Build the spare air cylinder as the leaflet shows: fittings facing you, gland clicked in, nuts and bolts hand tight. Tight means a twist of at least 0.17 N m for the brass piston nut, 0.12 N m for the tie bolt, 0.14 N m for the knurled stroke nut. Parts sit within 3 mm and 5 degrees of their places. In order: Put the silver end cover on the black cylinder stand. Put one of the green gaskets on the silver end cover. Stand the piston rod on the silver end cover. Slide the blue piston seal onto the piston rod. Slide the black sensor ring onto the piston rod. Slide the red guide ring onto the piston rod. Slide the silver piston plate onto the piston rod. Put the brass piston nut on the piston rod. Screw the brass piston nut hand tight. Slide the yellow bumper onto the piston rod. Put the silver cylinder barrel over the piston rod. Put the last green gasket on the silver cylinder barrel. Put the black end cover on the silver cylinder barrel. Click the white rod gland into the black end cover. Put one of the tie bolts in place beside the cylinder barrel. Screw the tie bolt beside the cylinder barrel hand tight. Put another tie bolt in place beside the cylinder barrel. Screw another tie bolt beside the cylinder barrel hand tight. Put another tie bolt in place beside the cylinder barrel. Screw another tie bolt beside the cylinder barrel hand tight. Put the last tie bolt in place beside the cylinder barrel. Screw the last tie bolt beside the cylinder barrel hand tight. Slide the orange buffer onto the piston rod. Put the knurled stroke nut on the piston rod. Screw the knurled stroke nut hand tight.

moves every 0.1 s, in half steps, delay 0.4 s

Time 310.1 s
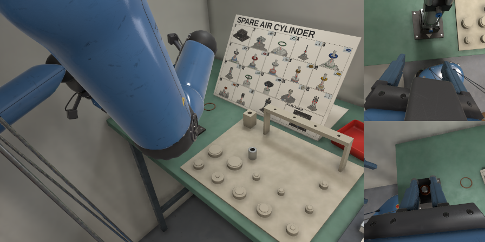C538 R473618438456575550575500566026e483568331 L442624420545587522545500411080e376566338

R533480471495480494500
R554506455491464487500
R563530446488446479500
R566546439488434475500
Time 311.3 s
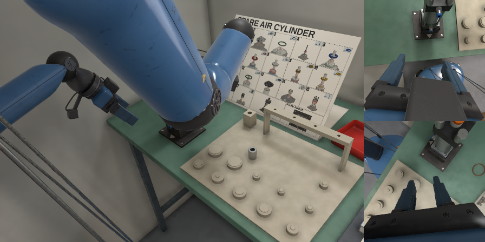C538 R503629413466594500492497600038e493562340 L442624420545586522545500411080e376566338

R570544455514434475500
R555542467512446481500
R530540481509464487500
R513530493505478491500
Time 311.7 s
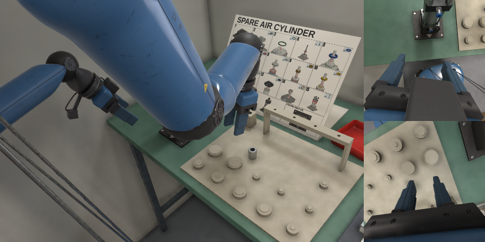C538 R519639402488599495443498582038e492565334 L442624420545587522545500411080e376566338

hold
hold
R498500500
hold
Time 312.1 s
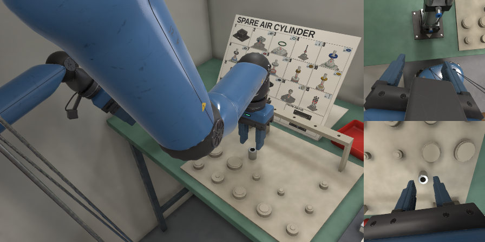C538 R527647397500600500421500561038e491567329 L442624420545586522545500411080e376566338

hold
R500514498502500500500
R498530496
R498534496
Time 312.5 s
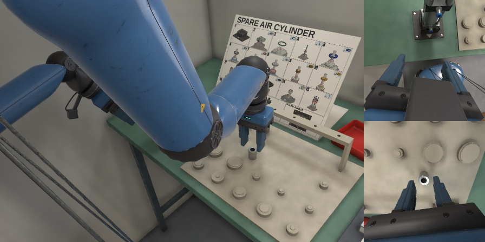C538 R527647397500600500421500561038e491567329 L442624420545587522545500411080e376566338

R500530500500502500480
R500518500
hold
hold
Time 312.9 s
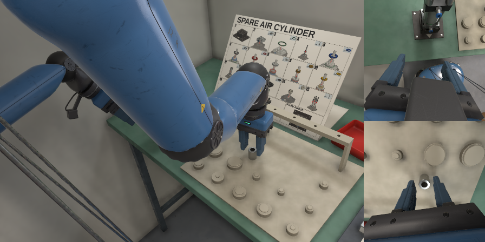C538 R527652396500600500421500561038e492567329 L442624420545587522545500411080e376566338

hold
hold
R500496502500498500492
R493484507500494500500
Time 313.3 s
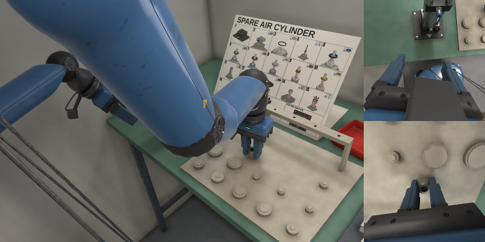C538 R527655396500600500421500562024e492567330 L442624420545587522545500411080e376566338

R485468511500486500500
R474460519500466500500
R464458526500444500500
R464460526500432500500
R466464525500428502500
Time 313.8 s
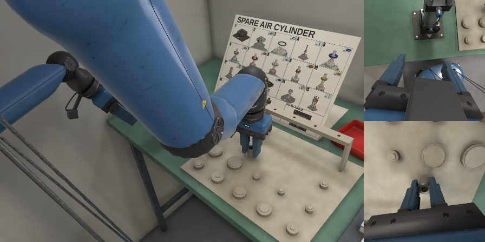C538 R525651398500600501418500557023e491567330 L442624420545587522545500411080e376566338

R468464525500428502500
R468464525500428500500
R468464523500428500500
R468464523500428500500
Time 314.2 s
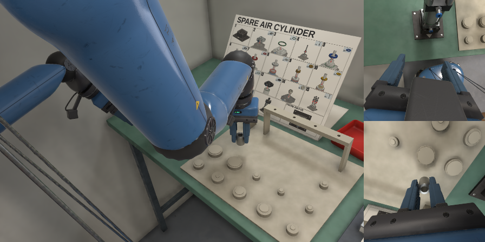C538 R518643403500600501401500512023e489567330 L442624420545586522545500411080e376566338

R466464525500428500500
R468464525500428500500
R468464525500428500500
R468464523500428500500
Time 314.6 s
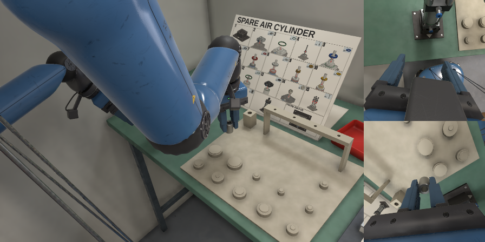C538 R511635409499600500409500459023e487567333 L442624420545587522545500411080e376566338

R468464523500428500500
R468464525500428500500
R468464525500428500500
R466462523500426500500
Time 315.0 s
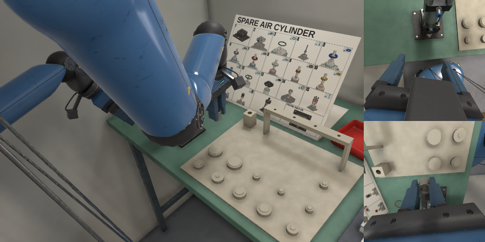C538 R504627414500600500444500417023e485565336 L442624420545587522545500411080e376566338

R466462523500426500500
R468464523498428500500
R468464525500428502500
R466466525500428502500
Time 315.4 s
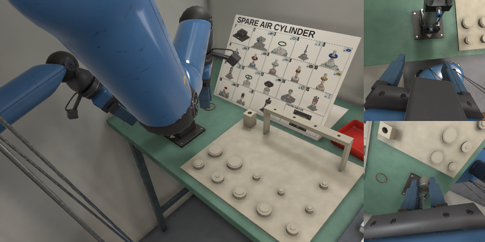C538 R497619420500600500497500400023e483563341 L442624420545587522545500411080e376566338

R464468528500428500500
R459470530500428500500
R453476537500432500500
R450486539500438500500
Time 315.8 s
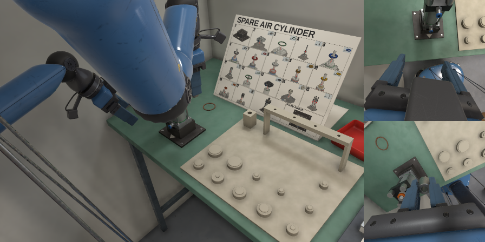C538 R489612425500600500550500413023e481560346 L442624420545587522545500411080e376566338

R455492533500452500500
R468496523502468502500
R483498512502484502500
hold
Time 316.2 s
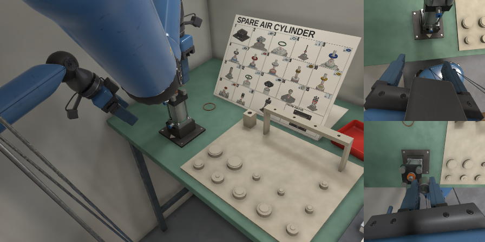C538 R480607433500600499586499449023e477555354 L442624420545587522545500411080e376566338

hold
hold
R500514500
R502528502
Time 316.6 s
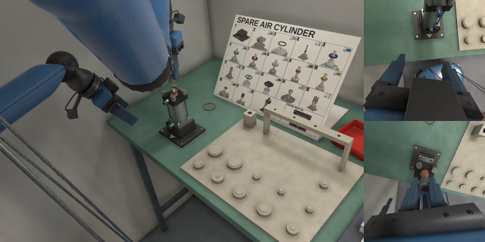C538 R475606436500600500593500463023e476553357 L442624420545587522545500411080e376566338

R502530500
R502524500
R500520498
R500514500
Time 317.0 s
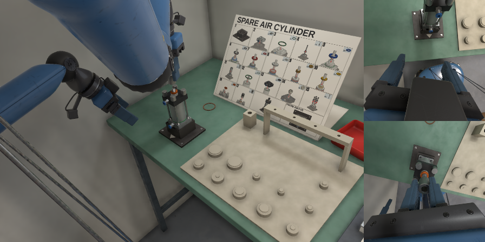C538 R475610436500600500593500463023e476553357 L442624420545587522545500411080e376566338

R500508500
hold
hold
hold
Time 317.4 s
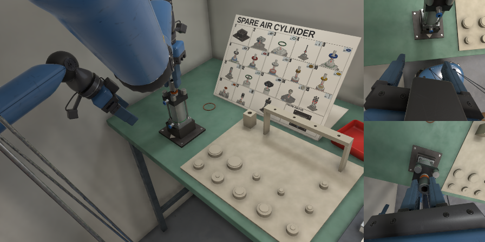C538 R475614436500600500593500463023e476553357 L442624420545586522545500411080e376566338

R502506500500550498500
R502506500500600498500
R502506500500616500500
R502506500500618500500
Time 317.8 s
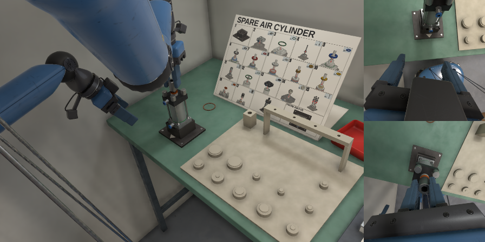C538 R475614436500600500593500463023e476553357 L442624420545586522545500411080e376566338

R502506500498618500500
R502506500498618500500
R500508500500620500500
R500508500500620500500
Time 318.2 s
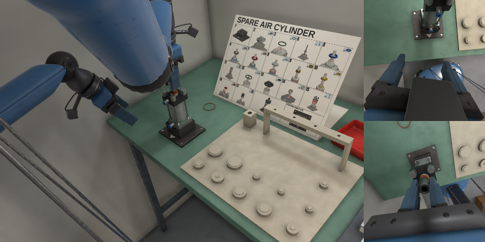C538 R475614436500600500538500407023e476554356 L442624420545586522545500411080e376566338

R500508500500618500500
R500508500500618500500
R500508500500618502500
R500508500500620502500
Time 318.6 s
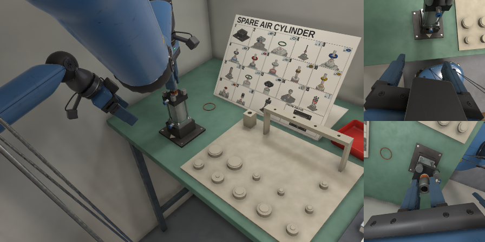C538 R475614436500600500452500413023e476554356 L442624420545586522545500411080e376566338

R500508502500620500500
R500508502500618500500
R502508502500618502500
R502508502500618502500
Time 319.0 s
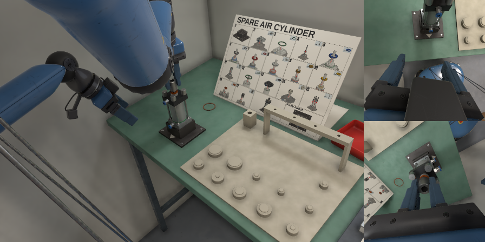C538 R475614436500600500402500483023e476554356 L442624420545586522545500411080e376566338

R502508502500620500500
R500508502500620500500
R502508502502620500500
R502508502502618500500
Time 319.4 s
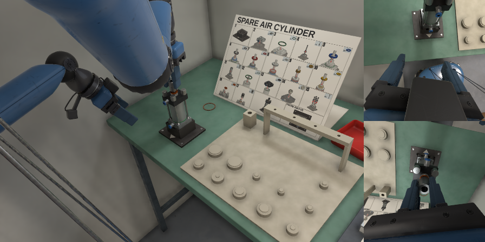C538 R475614436500600500424500565023e476554356 L441624420545586522545500411080e376566338

R502508502500618500500
R502508502500618500500
R502508502500620500500
R502508502500612500515
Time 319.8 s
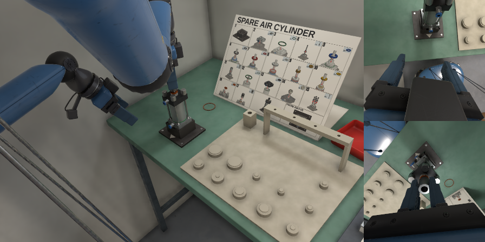C538 R475614436500600500503500600023e476554356 L441624420545586522545500411080e376566338

R502508500502570500507
hold
R502508502500504500500
hold
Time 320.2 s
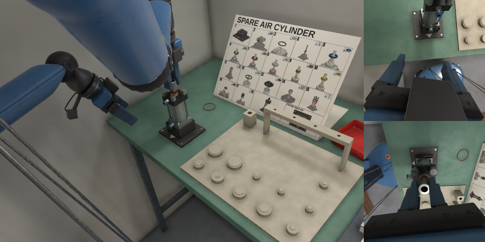C538 R475614436500600500579500562023e476553357 L441624420545586522545500411080e376566338

hold
R500498498500492500500
R500498498500452500500
R500498498500408500500
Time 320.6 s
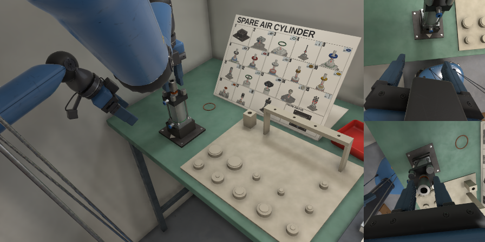C538 R475615437500600500585500553030e476553357 L442624420545587522545500411080e376566338

R500498500502386500500
R500500500500382500500
R500500500500382500500
R500500500500382500500
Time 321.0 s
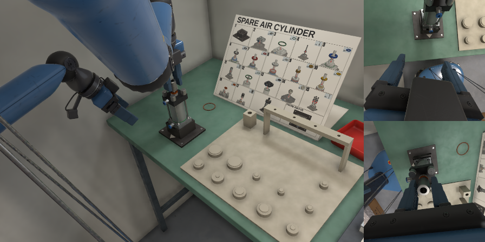C538 R475615436500600500560500580030e476554356 L442624420545586522545500411080e376566338

R500500500500384500500
R500498500500384500500
R500498500500384500500
R500500498500382500500
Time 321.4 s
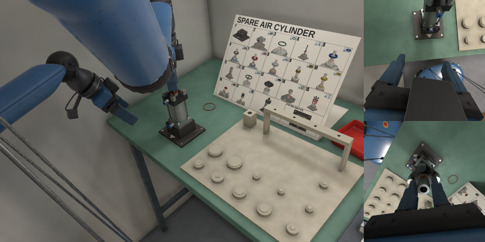C538 R475615436500600501476499597030e476554356 L442624420545587522545500411080e376566338

R500500498500382500500
R500498500500384500500
R500498500500384500500
R500500500500382500500
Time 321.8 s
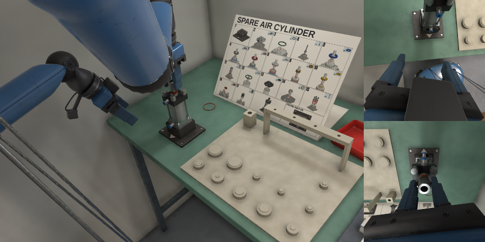C538 R475615436500600500409499542030e476554356 L442624420545586522545500411080e376566338

R500500500500382500500
R500498500500382500500
R500498500500382500500
R500500500500384500500
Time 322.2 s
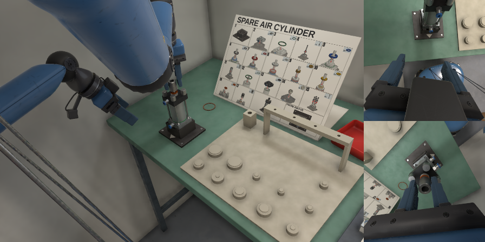C538 R475615436499600500410499456030e476554356 L442624420545587522545500411080e376566338

R500500500502384500500
R500498500502382500500
R500498498500382500500
R500498500500382500500
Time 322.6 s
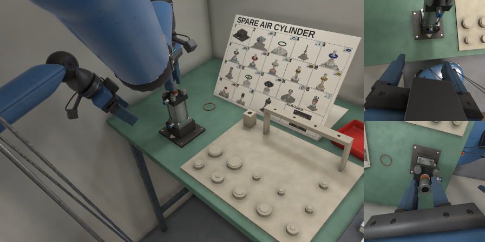C538 R475615436499600499477499403030e476553357 L442624420545587522545500411080e376566338

R500500500500382500500
R500500500500392500489
R500500500500434500500
R500498500500476500500
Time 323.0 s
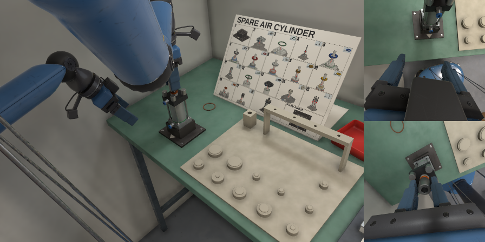C538 R475614436500600499552500415030e476553357 L442624420545587522545500411080e376566338

hold
hold
hold
R500500500500508500494
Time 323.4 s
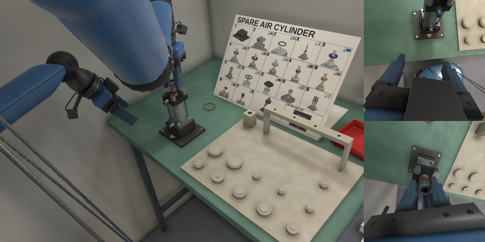C538 R475614436500600499593499463024e476553357 L442624420545587522545500411080e376566338

R500502500500550500500
R500504500500594500500
R500504500500614500500
R500504500500618500500
R500504500500616500500
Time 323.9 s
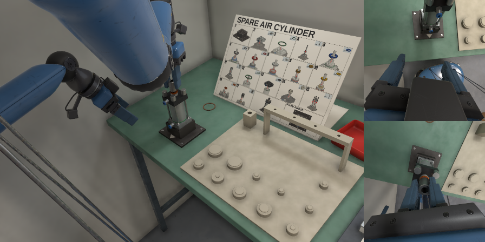C538 R475614436500600499590499456023e476553357 L442624420545586522545500411080e376566338

R500504500500618500500
R498504500500618500500
R498504502500618500500
R500504502500618500500
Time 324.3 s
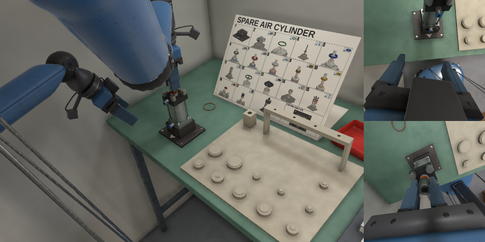C538 R475614436500600499527499404023e476553357 L442624420545586522545500411080e376566338

R500506502500618500500
R500506502500618500500
R500506502500618500500
R500506502500618500500
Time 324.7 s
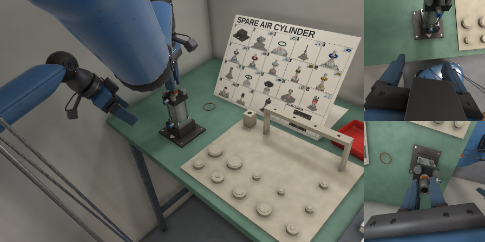C538 R475615436499600499442499419023e476553357 L442624420545586522545500411080e376566338

R500506504500618500500
R502506504500618500500
R502506502500618500500
R502506502500618498500
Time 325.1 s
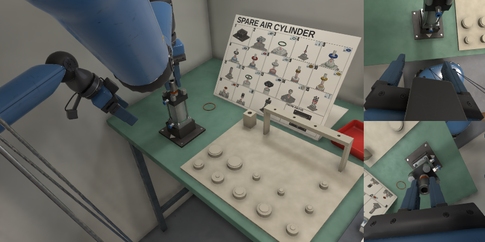C538 R475615436499600500400499494023e476554356 L442624420545586522545500411080e376566338

R502506502500618498500
R502506502502618500500
R502506502502618500500
R502506502500618500500
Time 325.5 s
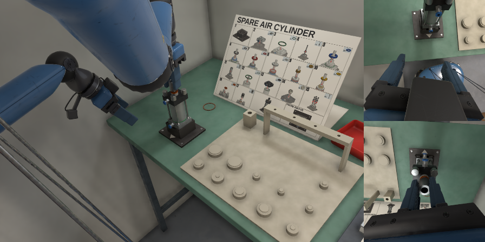C538 R475615436499600500433500574023e476553357 L441624420545586522545500411080e376566338

R502506500500618500500
R502506500502618500500
R502506500502610500515
R504504500500568500507
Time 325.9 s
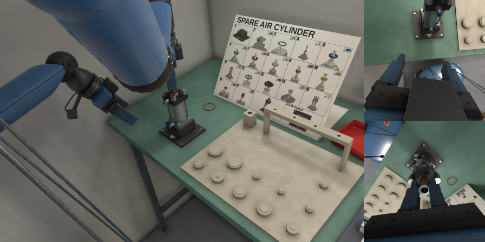C538 R475615436500600500515500599023e476553357 L441624420545586522545500411080e376566338

R504504500500524500500
hold
R500502500
hold
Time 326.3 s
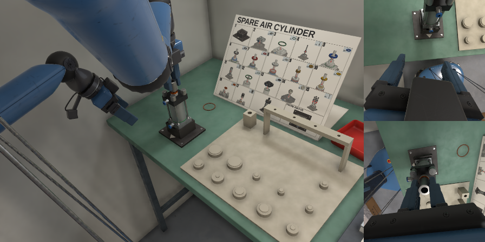C538 R475615436500600500582500557023e476553357 L441624420545586522545500411080e376566338

hold
hold
hold
hold
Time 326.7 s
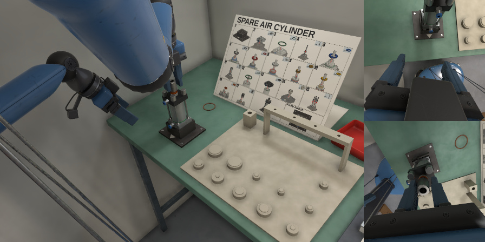C538 R476615436500600500585500553030e476554356 L442624420545587522545500411080e376566338

R500500500500450500500
R500500500500402500500
R500498500500384500500
R500498500500382500500
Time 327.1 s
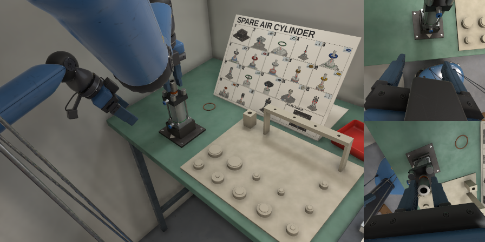C538 R475615436500600500585500553030e476554356 L442624420545586522545500411080e376566338

R500498500500382500500
R500500500500384500500
R500500500500384500500
R500500498500382500500
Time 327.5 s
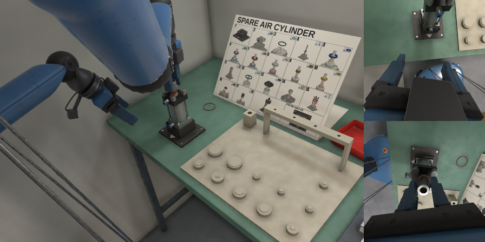C538 R475615436500600500531500595030e476554356 L442624420545587522545500411080e376566338

R500498498500382500500
R500498500500384500500
R500498500500384500500
R500500500500382500500
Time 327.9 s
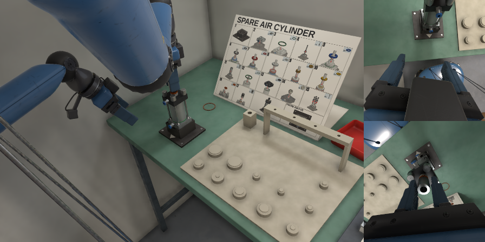C538 R475615437500600501446500584030e476554356 L442624420545587522545500411080e376566338

R500500500500382500500
R500498500500382500500
R500498500500384500500
R500498500500384500500
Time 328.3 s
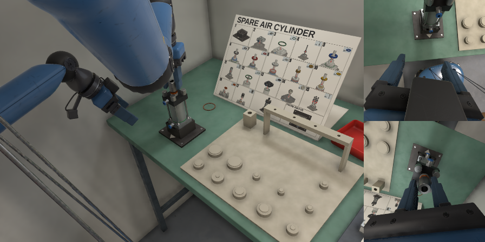C538 R475615436500600501401499511030e476554356 L442624420545586522545500411080e376566338

R500498498500382500500
R500498498500382500500
R500500500500382500500
R500500502502382500500
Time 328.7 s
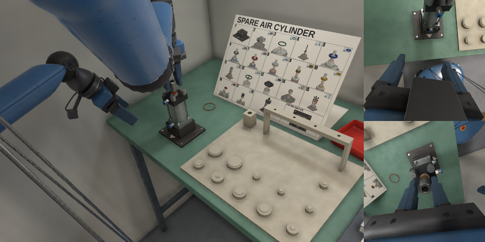C538 R475615436499600500429499430030e476553357 L442624420545587522545500411080e376566338

R500498500502382500500
R500498498500384500500
R500498500500384500500
R500500500500390500489
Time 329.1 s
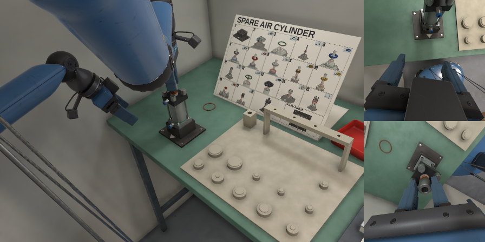C538 R475615436500600499511499401030e476553357 L442624420545587522545500411080e376566338

R500500500500432500500
R500500500500476500500
hold
hold
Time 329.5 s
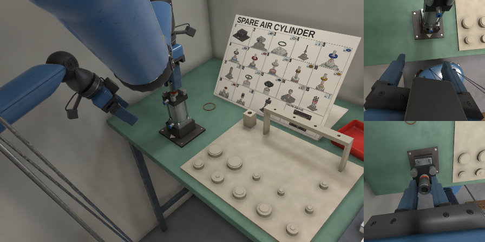C538 R475614436500600499583500445030e476553357 L442624420545587522545500411080e376566338

hold
R500500500500508500493
R500502500500550500504
R500504500500594500500
R500504500500614500500
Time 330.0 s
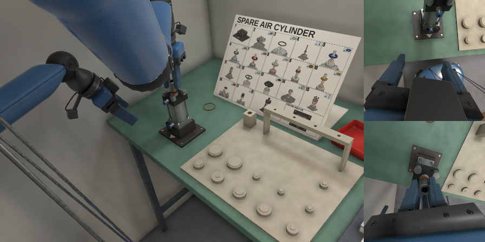C538 R475615436500600499593499463024e476553357 L442624420545586522545500411080e376566338

R500504500500618500500
R500504500500618500500
R500504500500618500500
R500504500500618500500
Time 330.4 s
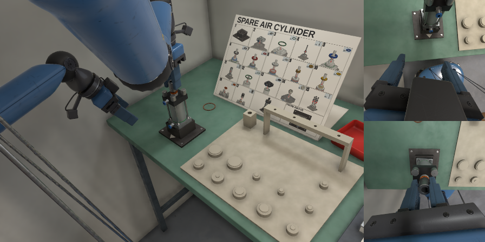C538 R475615436500600499566499425024e476553357 L442624420545586522545500411080e376566338

R500504500500618500500
R500504502500618500500
R500506502500620500500
R500506502500620500500
